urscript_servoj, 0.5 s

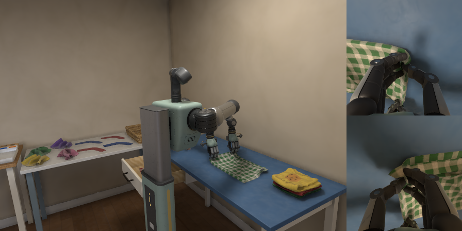R joints 97 -13 -128 51 -69 30 -106, 603 18 887, -5 -10 -99, -15 -98 11, 0, tips 0 -5 141, 23 6 144, 0 13 146, -23 3 143. L joints 91 25 -105 119 -71 -8 85, 409 51 888, 3 -10 -99, 14 99 -10, 0, tips 0 5 141, 23 -3 142, 0 -14 147, -23 -6 144. Torso joints 752. Base. Camera -759 -1099 1559, 57 80 -21, 81 -59 -5
servoj([1.6955, -0.2288, -2.2376, 0.8858, -1.2012, 0.5248, -1.8499]) # right
rq_move(255) # right
set_thumb([0.000, -0.005, 0.141]) # right
set_index([0.023, 0.006, 0.144]) # right
set_middle([0.000, 0.013, 0.146]) # right
set_ring([-0.023, 0.003, 0.143]) # right
servoj([1.5928, 0.4359, -1.8342, 2.0790, -1.2388, -0.1399, 1.4773]) # left
rq_move(254) # left
set_thumb([0.000, 0.005, 0.141]) # left
set_index([0.023, -0.003, 0.142]) # left
set_middle([0.000, -0.014, 0.147]) # left
set_ring([-0.023, -0.006, 0.144]) # left
set_torso([0.752])
set_base([0.000, 0.000, 0.0000])

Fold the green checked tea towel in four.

servoj([1.8125, -0.0867, -2.1190, 1.0870, -1.2358, 0.4894, -1.7823]) # right
set_thumb([0.000, 0.011, 0.133]) # right
set_index([0.023, -0.001, 0.142]) # right
set_middle([0.000, -0.001, 0.141]) # right
set_ring([-0.023, 0.000, 0.142]) # right
servoj([1.8079, 0.3571, -1.8696, 2.1206, -1.2264, 0.0370, 1.5722]) # left
rq_move(255) # left
set_thumb([0.000, -0.011, 0.133]) # left
set_index([0.023, 0.000, 0.142]) # left
set_middle([0.000, 0.002, 0.141]) # left
set_ring([-0.023, 0.001, 0.141]) # left
set_torso([0.751])
set_base([0.000, 0.000, -0.0002])
